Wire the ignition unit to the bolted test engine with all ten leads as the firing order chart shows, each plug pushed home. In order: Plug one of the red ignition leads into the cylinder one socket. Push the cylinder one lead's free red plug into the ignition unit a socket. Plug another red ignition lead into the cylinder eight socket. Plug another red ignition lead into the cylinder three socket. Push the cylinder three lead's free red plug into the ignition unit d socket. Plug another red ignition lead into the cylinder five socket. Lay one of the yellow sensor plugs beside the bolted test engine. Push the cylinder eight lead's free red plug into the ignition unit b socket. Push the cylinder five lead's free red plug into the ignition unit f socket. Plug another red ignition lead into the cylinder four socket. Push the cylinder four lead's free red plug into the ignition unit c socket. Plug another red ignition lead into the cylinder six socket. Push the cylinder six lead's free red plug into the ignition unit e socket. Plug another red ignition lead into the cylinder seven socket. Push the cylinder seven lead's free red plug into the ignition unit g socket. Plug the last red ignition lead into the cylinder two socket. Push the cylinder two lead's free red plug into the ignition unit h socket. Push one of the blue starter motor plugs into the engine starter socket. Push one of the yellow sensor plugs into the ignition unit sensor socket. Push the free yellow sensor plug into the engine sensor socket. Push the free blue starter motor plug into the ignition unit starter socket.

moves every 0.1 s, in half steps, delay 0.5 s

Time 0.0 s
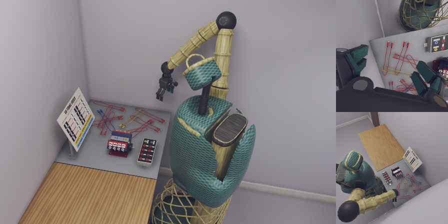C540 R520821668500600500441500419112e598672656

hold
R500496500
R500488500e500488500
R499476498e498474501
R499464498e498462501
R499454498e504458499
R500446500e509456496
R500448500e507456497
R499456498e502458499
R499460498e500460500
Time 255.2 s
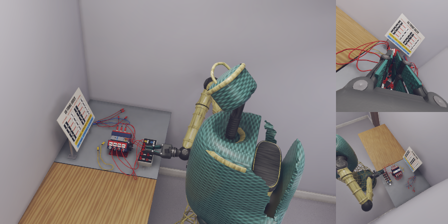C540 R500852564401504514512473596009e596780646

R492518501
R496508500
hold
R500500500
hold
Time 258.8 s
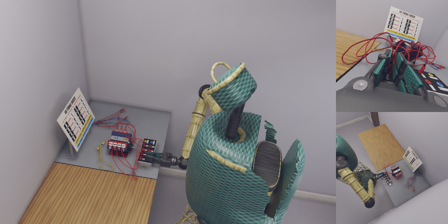C540 R499868565401499515515499599016e589790643

R549456509504500490500
R553442520509500484500
R548438535510498477500
R538442547512496471503
R521450563513496469500
R499462578515496466505
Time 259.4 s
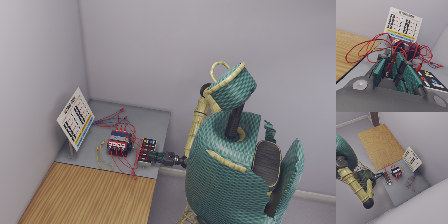C540 R506864565401502515515499599016e597785645

R474478592514494464500
R453492603514492464504
R444498604513490467500
R446500597512492470500
R449498589510492472503
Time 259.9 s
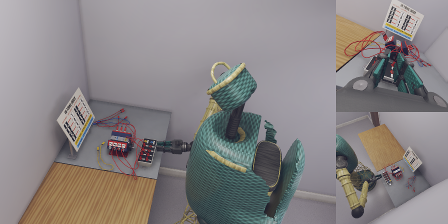C540 R515850578404525515511484598022e628759646

R453498581507492476500
R459500575507492476500
R460500572507494476504
R460500572506494478500
R458500573506492478500
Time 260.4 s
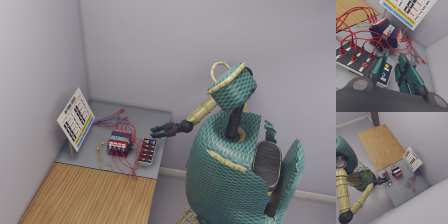C540 R503849605415551513497471596029e640751643

R459500575507490476503
R456500578507490476500
R454502580507490476504
R449504587506488472500
R441504596506486467505e413506515
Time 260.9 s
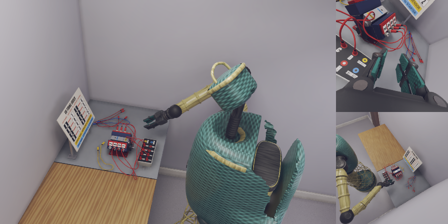C540 R491849625427568511484468593034e635751645

R433508597506484465500e396508515
R429522593506482465505e378510512
R421528589506482465500e360510506
R418538582505482464505e346516497
R418542576505482464500e335522486
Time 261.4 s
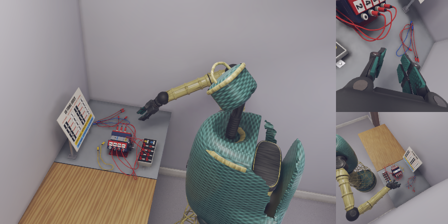C540 R479849648444583508466469589044e618752649

R423542567504482466500
R429538560503484471503
R442542553503486475500
R448544549502486478500
R459548538502490482500
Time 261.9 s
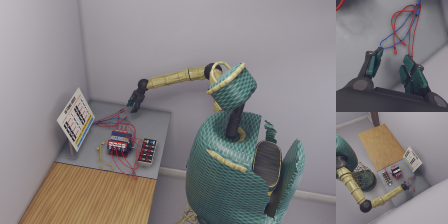C540 R459857672472596502443482580055e580756649

R469550525503494486500
R485544517503496492500
R496530506
R503518503
hold
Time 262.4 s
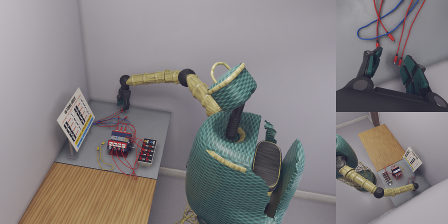C540 R442868688495600498429498570058e542767637

hold
R501500497502500499500
hold
R501498497500500500483
R497500488495500504500
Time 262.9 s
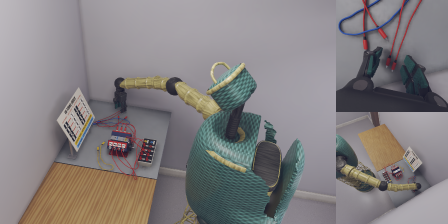C540 R439876690500600499427501569058e533773631

R496502474489500511470
R496504467484500515500
R497506467485500517500
R497512475490500513500
R498514490
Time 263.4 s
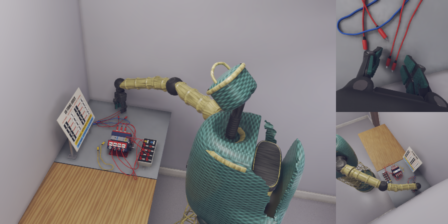C540 R438876690500600499427501568047e534773631

R499514496
R499512498
R497504503
R492502507500500500500
R487502511
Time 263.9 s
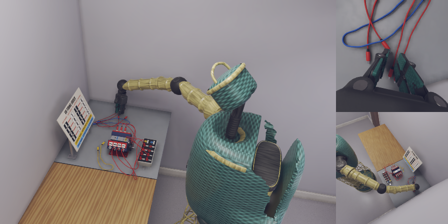C540 R437879683488599489427499568025e540775634

R484502513
R488500507
R494496502502500499535
R506482504507500495500
R516472509513500489500
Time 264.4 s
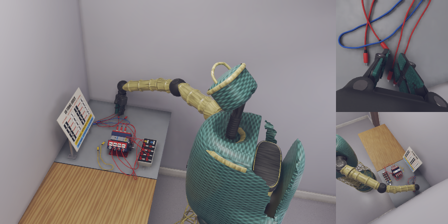C540 R436880684488598487427500568025e536777632

R522474511516502485500
R523486508517500484500
R516494507513500489500
R508498503
hold
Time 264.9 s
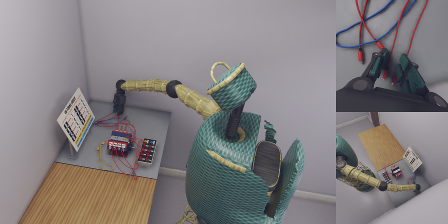C540 R435879686491599490427500568057e535775631

hold
hold
hold
hold
R501498497
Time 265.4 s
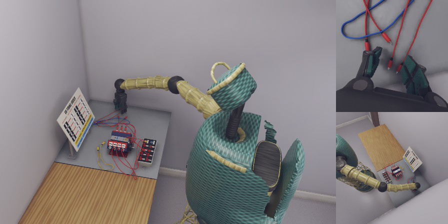C540 R439876689500600500427500569060e536771633

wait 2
R499502498500500500460
R497508499500498500460
R497510499500498500462
R499510498
R499514498
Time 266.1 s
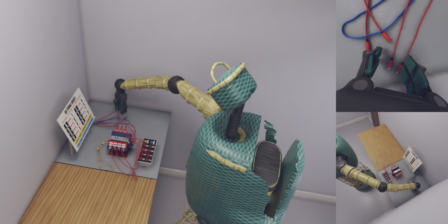C540 R439876688500600500427500569060e536771633

R499518498
R499518498
R499514498
R502506499
R502502499
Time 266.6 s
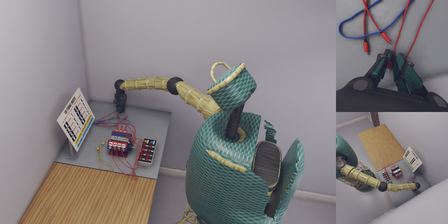C540 R439879688500600500427500568019e534774631

R502502499500500500481
hold
hold
hold
hold
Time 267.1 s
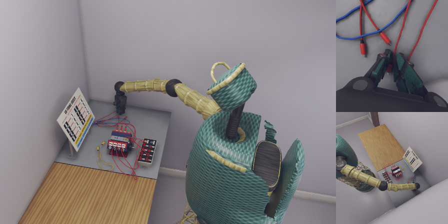C540 R439882688500600500427500568019e533776630

hold
hold
R500492500
R499482498
R494460491
